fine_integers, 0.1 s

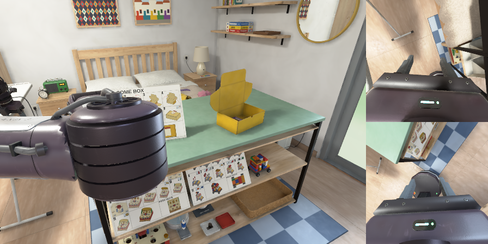R 341 -198 159, 18 17 -97, 0 -99 -17, 62. L 470 598 128, 19 9 -98, 46 -89 1, 70. Base. Camera 23 -641 613, 78 43 -45, 48 -88 -2
34095,-19842,15853,-29580,187,-2659,6233,47036,59799,12799,-29909,-7364,-3189,7028,0,0,0

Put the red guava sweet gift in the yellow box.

34256,-19858,15802,-29582,190,-2628,6233,47151,59761,12717,-29915,-7360,-3151,7028,-318,642,-53
